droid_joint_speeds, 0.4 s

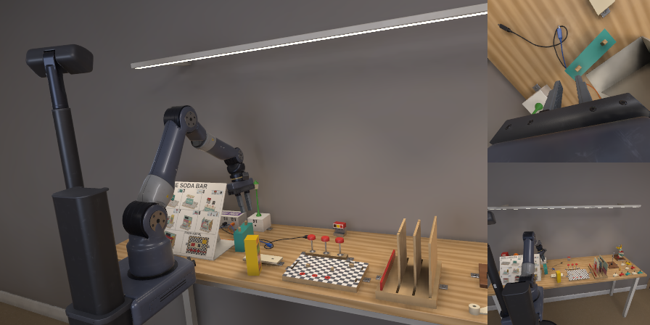R joints 6 41 78 -14 65 111, 536 -100 136, -8 -21 -97, -93 36 0, 28. Torso joints 592. Base. Camera -826 -893 618, 85 49 -18, 48 -87 -10

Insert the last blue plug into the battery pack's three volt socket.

[0.44, 0.08, 0.13, -0.04, -0.23, -0.11, 0.75, 0.000, 0.000, 0.000, 0.000]
